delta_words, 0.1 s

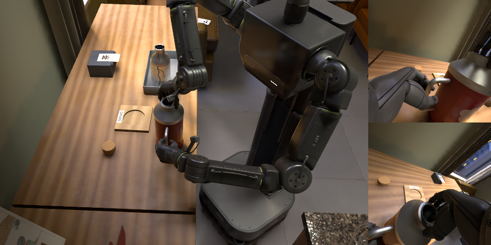R -38 749 765, 0 100 0, -65 0 76, 45, tips 2 14 103, 21 71 105, 3 71 105, -11 64 102, -24 66 92. L -42 852 679, 2 50 87, 100 1 -2, 12, tips 13 -27 104, 18 -52 105, 3 -53 106, -11 -55 103, -23 -54 91. Base. Camera 964, 1 74 67, 100 -2 0

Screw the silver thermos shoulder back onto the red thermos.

R left 1 down 1 cw 3 close 15t522548476i495469493m500483497r500498499l500499500 L right 0 tipaway 0 close 1t500500500i500500500m500501500r501506498l499501500 B500500500
